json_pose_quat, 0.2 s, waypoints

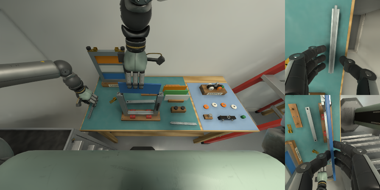R 397 31 344, -11 6 -99, -99 0 11, 0, tips 0 -10 144, 23 8 146, 0 8 146, -23 8 147. L 478 376 46, -1 0 -100, 4 100 0, 29, tips 0 24 145, 23 -22 147, 0 -22 147, -23 -22 147. Base. Head 0 55. Camera 127 2 649, 57 0 -82, 0 -100 0
{"right": {"position": [0.397, 0.031, 0.344], "rotation": [0.020, 0.705, -0.706, -0.059], "gripper": 0.000, "thumb": [0.000, -0.010, 0.144], "index": [0.023, 0.008, 0.146], "middle": [0.000, 0.008, 0.146], "ring": [-0.023, 0.008, 0.147]}, "left": {"position": [0.478, 0.376, 0.046], "rotation": [0.006, -0.022, -1.000, 0.000], "gripper": 0.029, "thumb": [0.000, 0.024, 0.145], "index": [0.023, -0.022, 0.147], "middle": [0.000, -0.022, 0.147], "ring": [-0.023, -0.022, 0.147]}, "base": [0.000, 0.000, 0.000], "head": [0.000, 0.958]}

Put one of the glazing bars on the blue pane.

{"right": {"position": [0.398, 0.030, 0.337], "thumb": [0.000, 0.012, 0.132], "index": [0.023, -0.005, 0.140], "middle": [0.000, -0.005, 0.139], "ring": [-0.023, -0.005, 0.140]}, "left": {"position": [0.477, 0.375, 0.026], "gripper": 0.030, "index": [0.023, -0.023, 0.147], "middle": [0.000, -0.023, 0.147], "ring": [-0.023, -0.023, 0.147]}}
